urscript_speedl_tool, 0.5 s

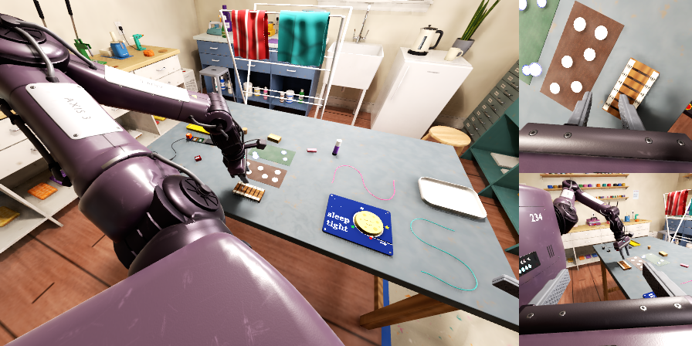R 279 270 16, -76 7 65, 65 -1 76, 110. L -50 488 466, 20 96 20, 0 20 -98, 40. Camera 552, 0 72 70, 100 0 0

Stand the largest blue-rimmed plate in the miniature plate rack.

speedl(in_tool([0.000, 0.001, 0.000, 0.00, 0.00, 0.00]), a=5) # right
rq_move(0) # right
speedl(in_tool([0.016, -0.074, -0.002, 0.35, 0.23, -0.57]), a=5) # left
rq_move(163) # left
